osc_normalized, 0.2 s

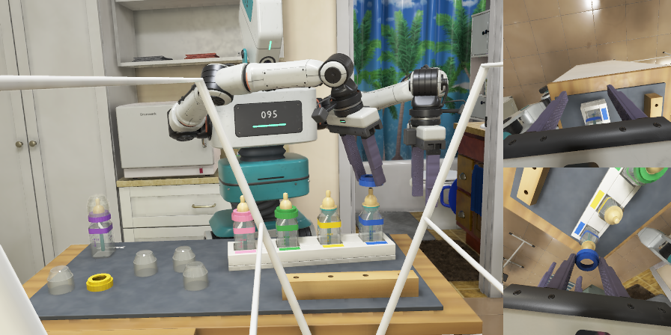R 510 136 1053, -9 33 -94, -97 -25 0, 52. L 535 260 1001, 0 0 -100, 96 -26 0, 90. Base. Camera 1483 -352 1285, -96 21 -18, 22 97 -5

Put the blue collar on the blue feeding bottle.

[0.003, -0.005, -0.070, 0.000, 0.000, 0.000, 0.23, 0.000, 0.000, 0.000, 0.000, 0.000, 0.000, -0.41, 0.000, 0.000, 0.000]
